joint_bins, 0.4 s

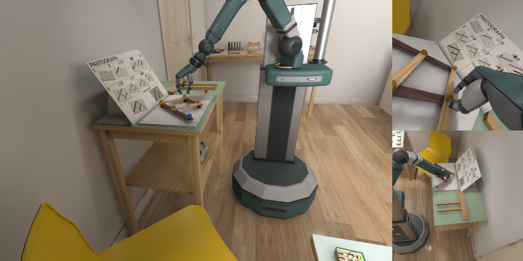R joints 67 26 116 -3 0, 295 -504 867, 2 -6 -100, 40 -91 6, 11, tips 15 29 125, 15 65 125, 6 45 72. Torso joints 556. Base. Camera 1284 -164 1174, -85 -25 -46, -25 97 -7

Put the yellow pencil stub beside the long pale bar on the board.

148 110 125 151 129 30 128 128 128 128 128 128 128 127 129 128 128 128 128
